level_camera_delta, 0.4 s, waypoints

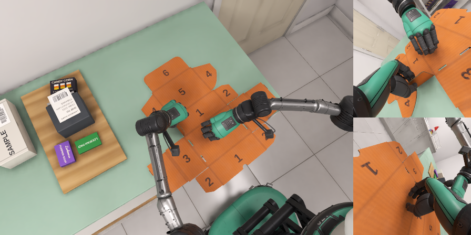R 155 943 300, -27 93 25, -76 -5 -64, 19, tips 15 30 124, 21 64 125, 4 64 126, -12 65 122, -28 67 109. L 16 911 326, -9 98 15, -79 2 -61, 5, tips 16 -37 123, 21 -56 124, 4 -57 125, -13 -57 122, -27 -59 110. Base. Camera 962, 2 94 35, 100 -2 0

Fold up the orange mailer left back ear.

R501513500500500498507t500500500i502510502m500500500l500501500 L501499499501500501495t502478491i499513495m500507497r500504500l500503500 B500500500
